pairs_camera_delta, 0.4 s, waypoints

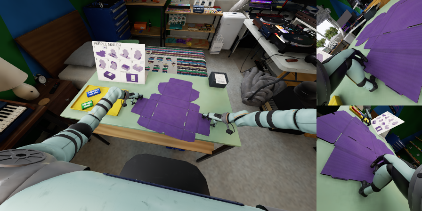R 321 110 701, -16 56 81, -70 -65 31, 30, tips 13 9 91, 13 68 91, 5 37 62. L -151 -28 803, 18 56 81, -76 60 -25, 29, tips 9 -11 91, 13 -68 91, 5 -36 63. Base. Head 10 52. Camera 641, -1 -58 -82

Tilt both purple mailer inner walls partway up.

R: position x=+3 y=-8 z=+11 rotation rx=+0.5 ry=+0.8 rz=+2.0 grip=-4 thumb thumb_x=-3 thumb_y=+4 thumb_z=-1 index index_x=+0 index_y=+0 index_z=+0 middle middle_x=+0 middle_y=+0 middle_z=+0 | L: position x=-3 y=+37 z=-20 rotation rx=-0.6 ry=+4.7 rz=+5.4 grip=+1 thumb thumb_x=+14 thumb_y=+1 thumb_z=-1 index index_x=+0 index_y=+0 index_z=+0 middle middle_x=+0 middle_y=+0 middle_z=+0 | base forward=-1 left=+0 turn_left=+0.0 | head pan=-0.3 tilt=-0.3
